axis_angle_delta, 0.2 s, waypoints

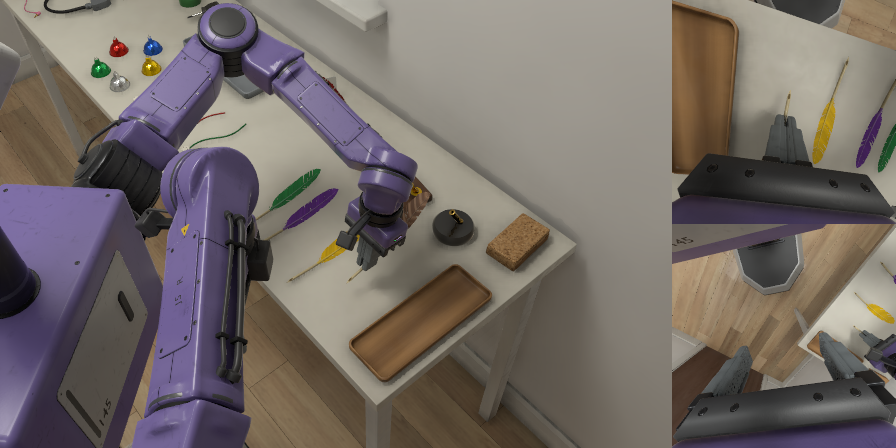R 288 56 303, 0 0 -100, 0 100 0, 94. L 420 323 65, -15 -1 -99, -73 68 10, 3. Camera 474 -368 965, -10 65 -76, 99 10 -4

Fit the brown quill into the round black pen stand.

right position: 0.0 0.0 0.0
left position: 1.4 1.1 0.6; rotation: 0.60 -0.45 0.66 11.3; gripper: 0.0
